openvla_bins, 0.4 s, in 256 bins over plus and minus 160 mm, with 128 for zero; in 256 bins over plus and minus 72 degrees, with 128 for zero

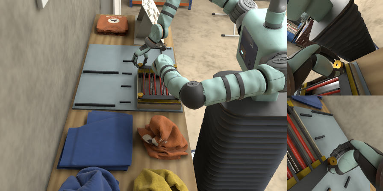R -18 -162 1474, -5 75 66, -95 17 -26, 23, tips 10 19 104, 20 55 105, 5 55 105. L 167 -1 1301, -4 76 65, -95 17 -26, 23, tips 14 -22 105, 20 -57 106, 5 -57 105. Base. Camera 927, 5 -75 -66

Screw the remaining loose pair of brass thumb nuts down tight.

128 128 128 132 64 74 89 129 128 128 128 131 128 128 130 128 127 129 127 131 64 73 82 128 129 128 128 127 128 128 127 128 128 128 128
